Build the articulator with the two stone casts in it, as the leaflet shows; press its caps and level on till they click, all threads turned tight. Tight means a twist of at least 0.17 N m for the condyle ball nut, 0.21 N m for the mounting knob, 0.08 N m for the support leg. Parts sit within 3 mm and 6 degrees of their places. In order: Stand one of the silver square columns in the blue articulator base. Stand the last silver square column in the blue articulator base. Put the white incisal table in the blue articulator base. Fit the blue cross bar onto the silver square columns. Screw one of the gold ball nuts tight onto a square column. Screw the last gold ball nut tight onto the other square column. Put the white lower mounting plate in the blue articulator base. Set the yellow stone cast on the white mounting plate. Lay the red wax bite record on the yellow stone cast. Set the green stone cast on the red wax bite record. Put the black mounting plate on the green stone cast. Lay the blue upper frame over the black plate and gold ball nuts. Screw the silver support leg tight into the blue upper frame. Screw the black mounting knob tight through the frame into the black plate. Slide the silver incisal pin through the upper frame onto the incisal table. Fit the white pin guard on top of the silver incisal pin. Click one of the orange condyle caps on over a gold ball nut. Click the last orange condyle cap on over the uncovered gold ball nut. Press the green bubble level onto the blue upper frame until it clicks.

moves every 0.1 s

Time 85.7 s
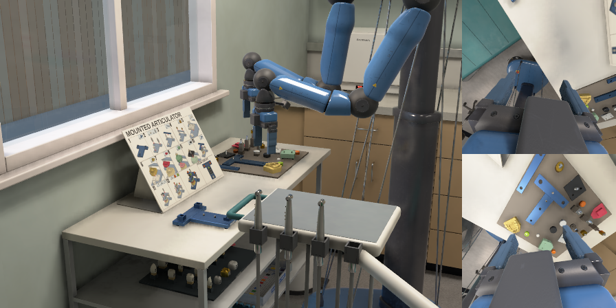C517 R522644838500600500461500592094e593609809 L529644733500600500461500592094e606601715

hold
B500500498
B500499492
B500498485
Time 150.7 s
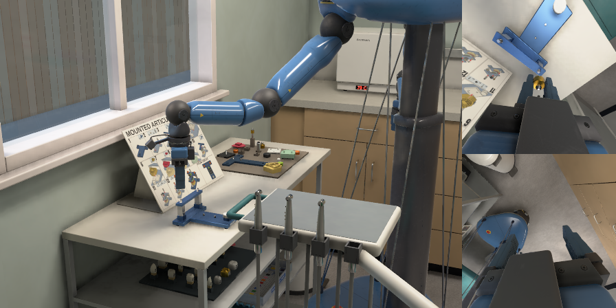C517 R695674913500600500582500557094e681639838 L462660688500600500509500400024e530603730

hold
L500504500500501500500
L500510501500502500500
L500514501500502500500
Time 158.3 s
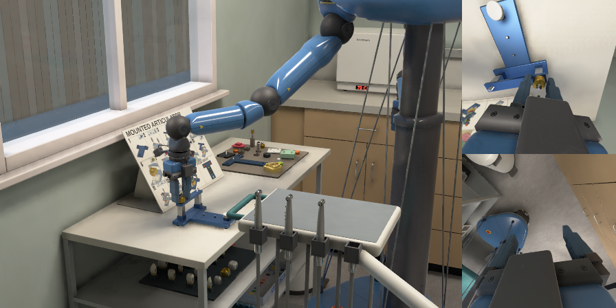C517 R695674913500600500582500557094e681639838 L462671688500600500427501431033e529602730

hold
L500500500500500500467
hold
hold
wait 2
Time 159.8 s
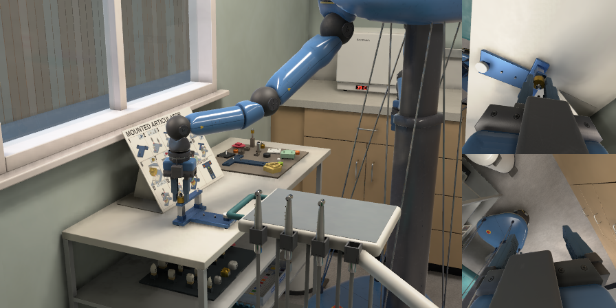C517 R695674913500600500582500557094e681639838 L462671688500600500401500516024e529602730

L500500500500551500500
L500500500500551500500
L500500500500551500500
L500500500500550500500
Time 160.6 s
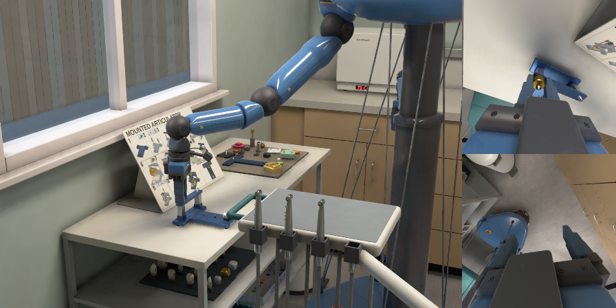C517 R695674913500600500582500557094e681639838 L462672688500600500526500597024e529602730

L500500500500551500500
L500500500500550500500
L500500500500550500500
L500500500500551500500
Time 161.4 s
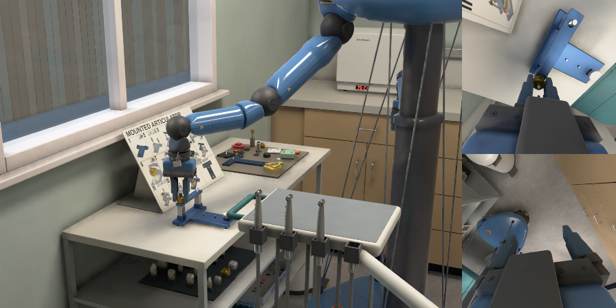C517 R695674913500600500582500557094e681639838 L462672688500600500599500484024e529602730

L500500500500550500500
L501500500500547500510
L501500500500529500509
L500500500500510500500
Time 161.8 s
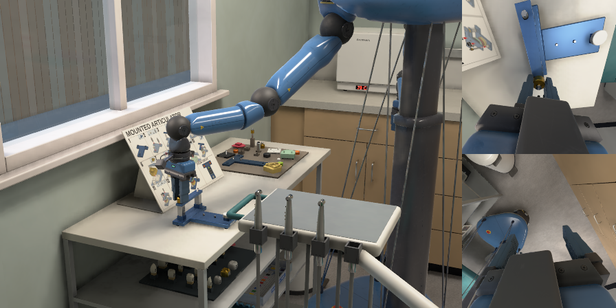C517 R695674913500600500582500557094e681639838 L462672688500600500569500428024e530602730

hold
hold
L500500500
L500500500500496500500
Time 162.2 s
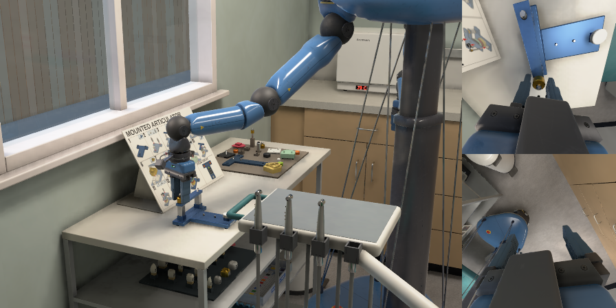C517 R695674913500600500582500557094e681639838 L462672688500600500569500428033e529602730

L500500500500478500500
L500499500500459500500
L500499500500451500500
L501500500500450500500
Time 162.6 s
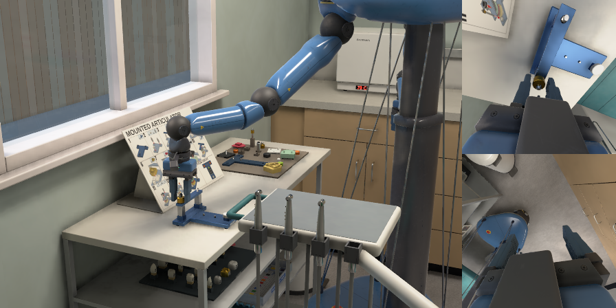C517 R695674913500600500582500557094e681639838 L462672688500600500598500481033e529602730

L501500500500450500500
L500500500500449499500
L500500500500449499500
L500499500500449500500
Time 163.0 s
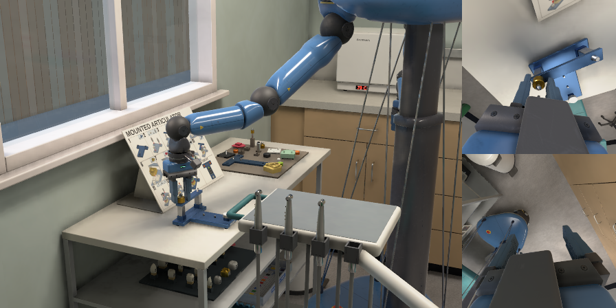C517 R695674913500600500582500557094e681639838 L462672688500600500588500548033e529602730

L500499500500449500500
L500500500500450500500
L500500500500450500500
L500500500500449500500
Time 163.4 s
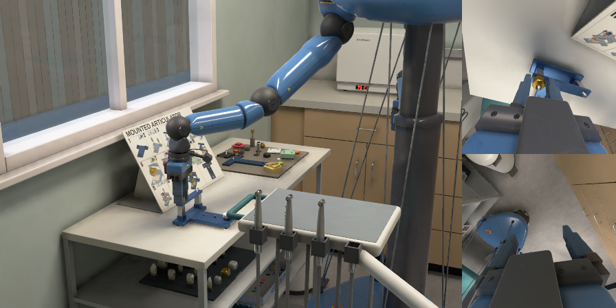C517 R695674913500600500582500557094e681639838 L462672688500600500528500596033e529602730

L500499500500449500500
L500499500500449500500
L500500500500449500500
L500500500500450500500
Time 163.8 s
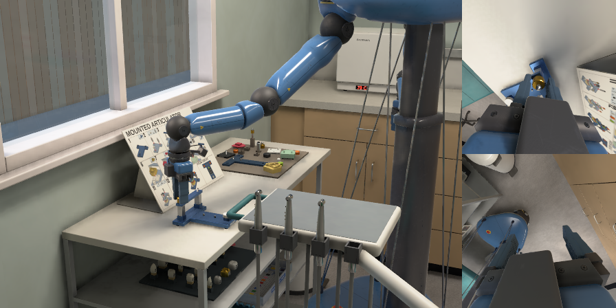C517 R695674913500600500582500557094e681639838 L462672688500600500444500583033e529602730

L500499500500450500500
L500499500500449500500
L501500500500449500500
L501500500500449500500
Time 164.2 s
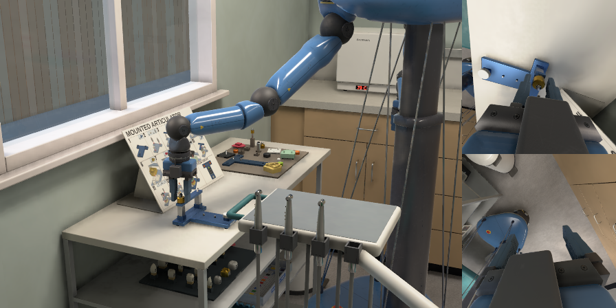C517 R695674913500600500582500557094e681639838 L462672688500600500402500518033e529602730

L500500500500450500500
L500500500500450500500
L500499500500449500500
L500499500500453500500
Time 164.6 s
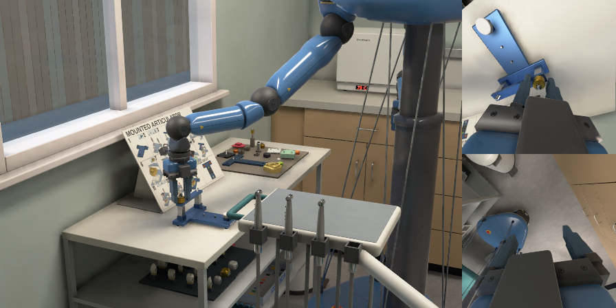C517 R695674913500600500582500557094e681639838 L462672688500600500412500452033e529602730

L500500500500471500500
L500500500
hold
L500499500500500500467
hold
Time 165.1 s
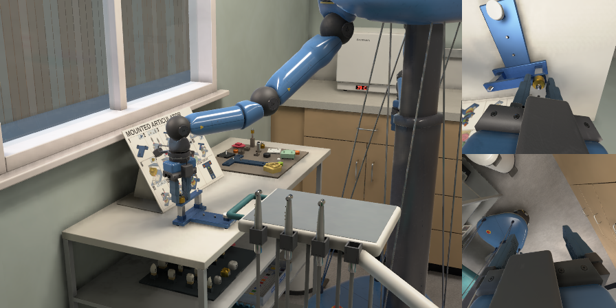C517 R695674913500600500582500557094e681639838 L462672688500600500428500431033e529602730

L500500500
hold
hold
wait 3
L500501500500522500500
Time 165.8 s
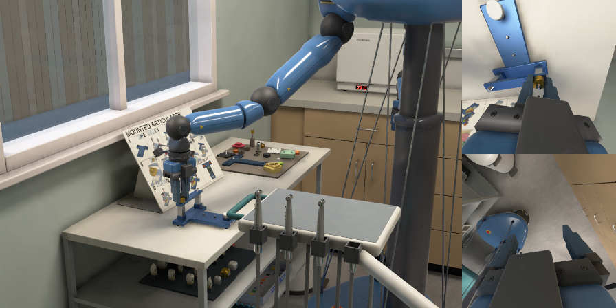C517 R695674913500600500582500557094e681639838 L462672688500600500428500431024e529602730

L500501500500544500500
L500501500500550500500
L500501500500550500500
L500501500500551500500
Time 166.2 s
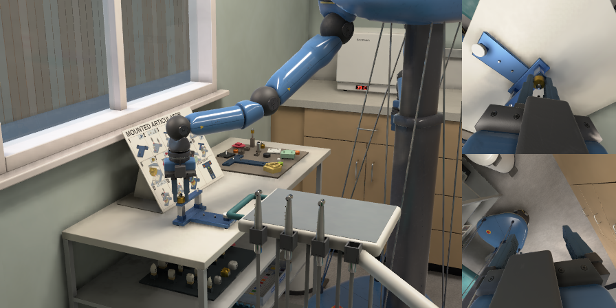C517 R695674913500600500582500557094e681639838 L462672688500600500400500496024e529602730

L500501500500551500500
L500501500500551500500
L500501500500551500500
L500501500500550500500
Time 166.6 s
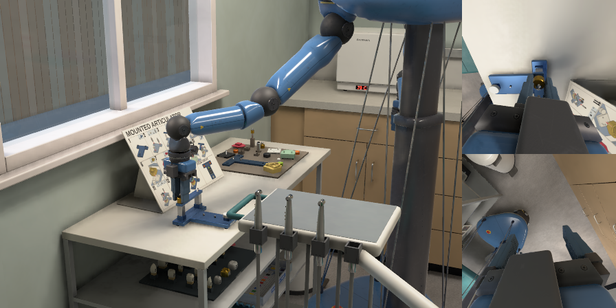C517 R695674913500600500582500557094e681639838 L462672688500600500427500568024e529602730

L500501500500550500500
L500501500500551500500
L500501500500551500500
L500501500500551500500
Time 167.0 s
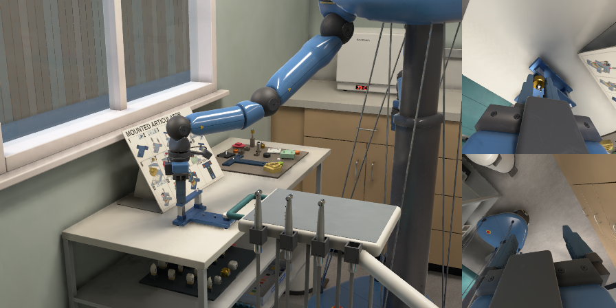C517 R695674913500600500582500557094e681639838 L462672688500600500487500599024e529602730

L500501500500551500500
L500501500500551500500
L500501500500551500500
L500501500500550500500
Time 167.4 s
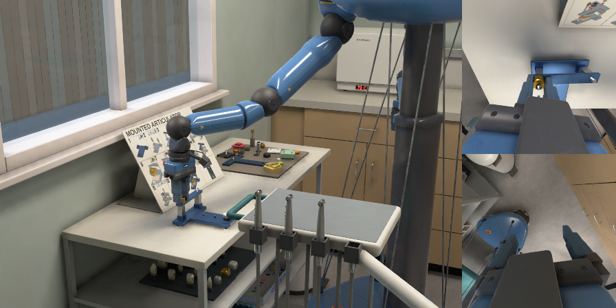C517 R695674913500600500582500557094e681639838 L462672688500600500568500573024e530602730

L500501500500550500500
L500501500500551500500
L500501500500551500500
L500501500500550500500
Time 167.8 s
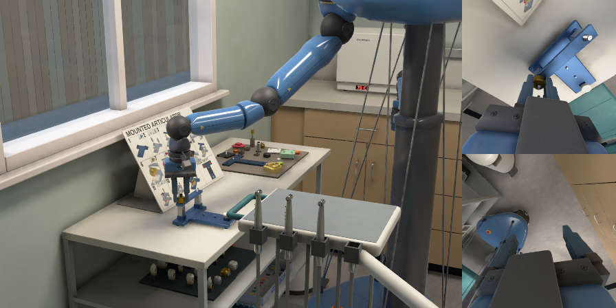C517 R695674913500600500582500557094e681639838 L462672688500600500600500503024e530602730

L500501500500551500500
L500501500500551500500
L500501500500547500510
L500501500500529500509
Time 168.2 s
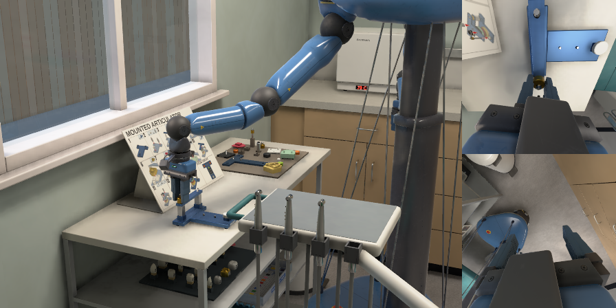C517 R695674913500600500582500557094e681639838 L462672688500600500575500433024e529602730

hold
L500501500500501500500
L500500500500496500500
L500499500500478500500
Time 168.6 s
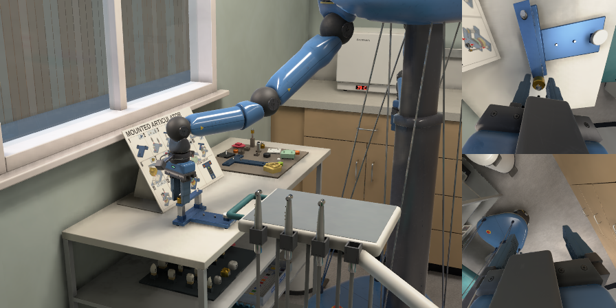C517 R695674913500600500582500557094e681639838 L462672688500600500569500428034e529602730

L500499500500459500500
L500499500500451500500
L500499500500450500500
L500500500500449500500
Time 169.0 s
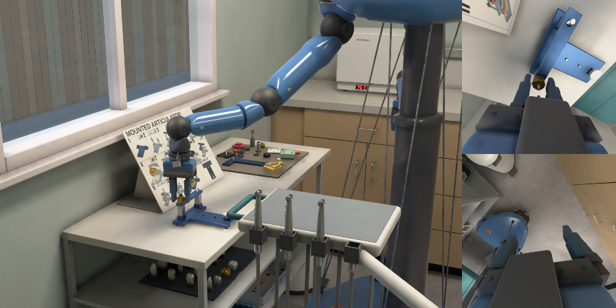C517 R695674913500600500582500557094e681639838 L462672688500600500600500491033e530602730

L500500500500449500500
L500500500500449500500
L500500500500449500500
L500500500500450500500
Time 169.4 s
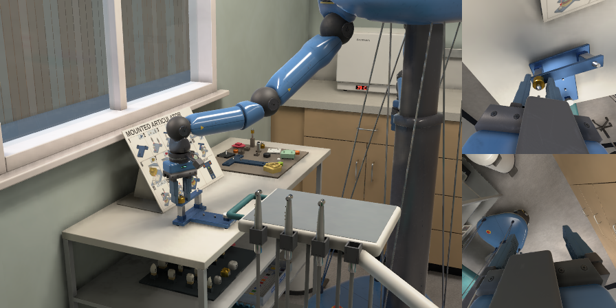C517 R695674913500600500582500557094e681639838 L462672688500600500577500564033e530602730

L500499500500450500500
L500499500500449500500
L501500500500449500500
L501500500500450500500
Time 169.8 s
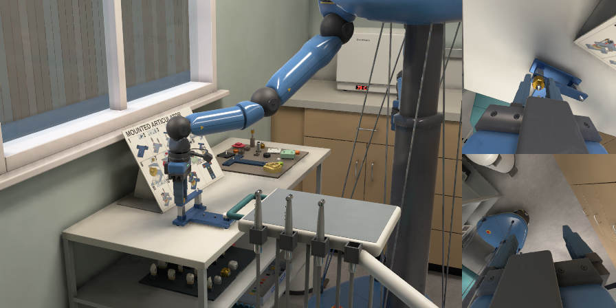C517 R695674913500600500582500557094e681639838 L462672688500600500509500600033e530602730

L500500500501450500500
L500499500501449500500
L500499500500449500500
L500500500500449500500
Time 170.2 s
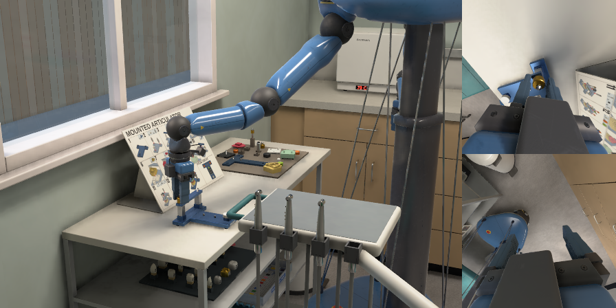C517 R695674913500600500582500557094e681639838 L462672688500600500436500577033e530602730

L500500500500449500500
L500499500500449500500
L500499500500450500500
L500500500500450500500
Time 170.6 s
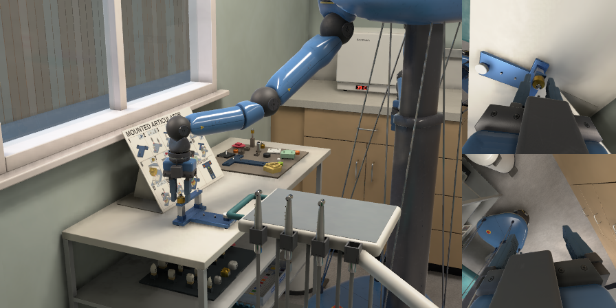C517 R695674913500600500582500557094e681639838 L462672688500600500400500509033e529602730

L500500500500449500500
L500500500500449500500
L500500500500453500500
L500499500500471500500
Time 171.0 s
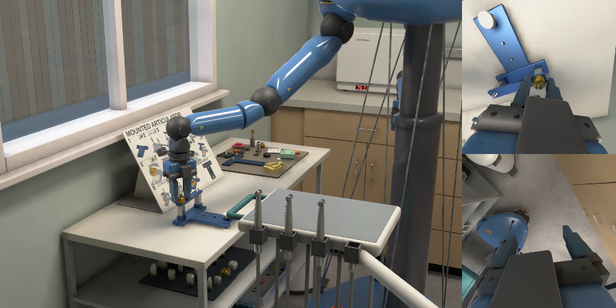C517 R695674913500600500582500557094e681639838 L462672688500600500422500438033e529602730

hold
L500500500500499500500
L500500500500500500467
hold
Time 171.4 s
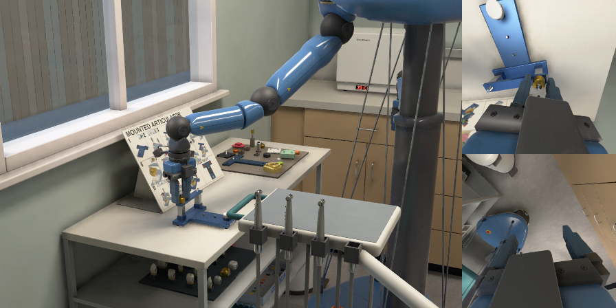C517 R695674913500600500582500557094e681639838 L462672688500600500428500431033e529602730

hold
hold
hold
hold
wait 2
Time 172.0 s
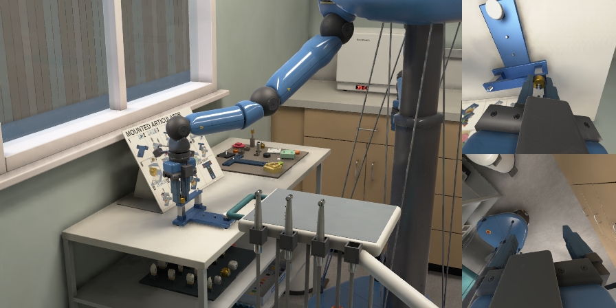C517 R695674913500600500582500557094e681639838 L462672688500600500428500431024e529602730

L501500500500522500500
L501501500500544500500
L500501500500551500500
L500501500500552500500
